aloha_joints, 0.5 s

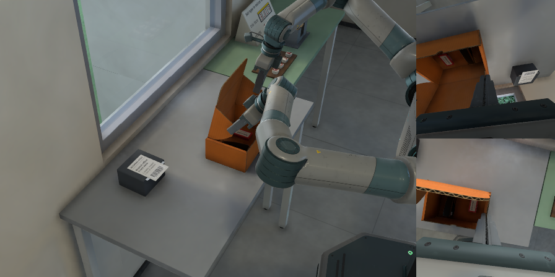R joints 119 38 -109 106 -80 81 75, 622 -203 190, 20 -5 -98, -17 -99 1, 2. L joints 107 25 -99 114 67 -74 79, 660 17 172, 58 -14 -81, 27 96 2, 2. Torso joints 574. Base. Camera 401 1252 1236, 20 -72 -66, -96 -27 0
[1.860, 0.429, -1.722, 1.986, 1.164, -1.292, 1.381, 0.02, 2.073, 0.658, -1.901, 1.855, -1.401, 1.413, 1.303, 0.02, 0.574, 0.000, 0.000, 0.000]

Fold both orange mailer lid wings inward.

[1.739, 0.396, -1.842, 2.242, 0.590, -1.486, 1.868, 0.02, 2.097, 0.644, -2.004, 2.216, -1.840, 1.345, 1.888, 0.02, 0.574, 0.000, 0.000, 0.000]
